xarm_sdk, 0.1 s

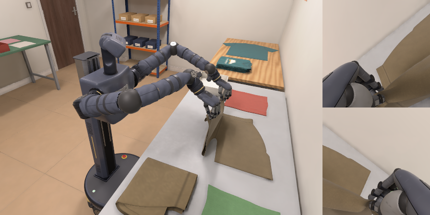R 629 25 257, 12 0 -99, 99 4 12, 0, tips 14 38 125, 23 51 126, 3 51 124, -12 47 122, -28 49 110. L 630 415 147, 12 0 -99, -99 -4 -12, 1, tips 16 -35 125, 22 -51 126, 3 -51 125, -13 -48 122, -28 -49 109. Base. Camera 763 -818 819, -37 76 -54, 89 45 2
right.set_servo_cartesian([628.8, 25.0, 257.0, 173.1, 0.2, 92.3])
right.set_gripper_position(0)
right.move_thumb(14.1, 37.9, 124.7)
right.move_index(23.0, 50.6, 125.8)
right.move_middle(3.2, 50.9, 124.4)
right.move_ring(-12.5, 47.2, 122.0)
right.move_little(-27.7, 49.1, 109.6)
left.set_servo_cartesian([630.3, 414.8, 146.7, -172.8, 0.0, -87.8])
left.set_gripper_position(11)
left.move_thumb(16.0, -34.7, 125.3)
left.move_index(22.1, -51.4, 126.0)
left.move_middle(2.6, -50.5, 125.4)
left.move_ring(-12.7, -47.6, 121.6)
left.move_little(-27.8, -48.8, 109.1)
base.move(0.0, 0.0, 0.0)

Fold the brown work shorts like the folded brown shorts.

right.set_servo_cartesian([656.2, 26.3, 259.9, 172.1, 0.1, 92.2])
right.move_thumb(18.8, 71.1, 108.5)
right.move_index(18.8, 31.7, 116.4)
right.move_middle(4.3, 43.5, 120.6)
right.move_ring(-12.5, 47.0, 122.0)
right.move_little(-27.6, 49.1, 109.6)
left.set_servo_cartesian([646.0, 416.0, 148.5, -171.7, 0.0, -87.8])
left.set_gripper_position(0)
left.move_thumb(19.0, -70.3, 108.5)
left.move_index(18.7, -31.3, 117.0)
left.move_middle(4.4, -41.5, 120.8)
left.move_ring(-12.5, -47.5, 122.0)
left.move_little(-28.0, -48.9, 109.0)
